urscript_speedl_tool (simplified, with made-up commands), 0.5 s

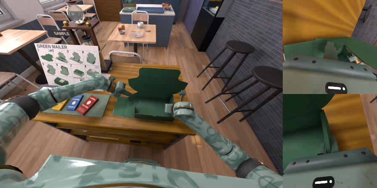R 190 525 296, 7 82 57, 100 -2 -10, 9. L -71 501 373, 76 65 6, 65 -76 -7, 0. Base. Head 6 53. Camera 1347, 0 80 61, 100 0 0

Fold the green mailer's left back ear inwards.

right: speedl(in_tool([0.000, 0.000, 0.000, 0.00, 0.00, 0.00]), a=5)
right: rq_move(251)
left: speedl(in_tool([-0.079, 0.066, 0.067, 0.20, 0.43, 0.06]), a=5)
left: rq_move(247)
set_base([0.000, 0.000, 0.000])
set_head([0.00, 0.00])
